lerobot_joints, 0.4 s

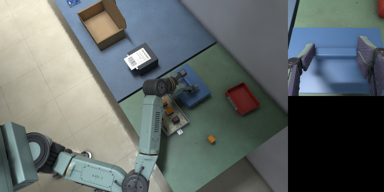R joints 48 84 -76 106 -128 74 51, 888 51 77, 73 9 -68, 11 -99 0, 69. Torso joints 539. Base. Camera 583 -269 992, 9 36 -93, 90 -43 -8
{"j1.pos": 48.0, "j2.pos": 84.1, "j3.pos": -75.7, "j4.pos": 106.4, "j5.pos": -128.1, "j6.pos": 74.2, "j7.pos": 51.1, "grip.pos": 58, "t1.pos": 538.6, "forward.pos": 0.0, "left.pos": 0.0, "turn_left.pos": 0.0}

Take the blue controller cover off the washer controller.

{"j1.pos": 48.0, "j2.pos": 84.1, "j3.pos": -75.7, "j4.pos": 106.4, "j5.pos": -128.1, "j6.pos": 74.2, "j7.pos": 51.1, "grip.pos": 75, "t1.pos": 538.7, "forward.pos": 0.0, "left.pos": 0.0, "turn_left.pos": 0.0}
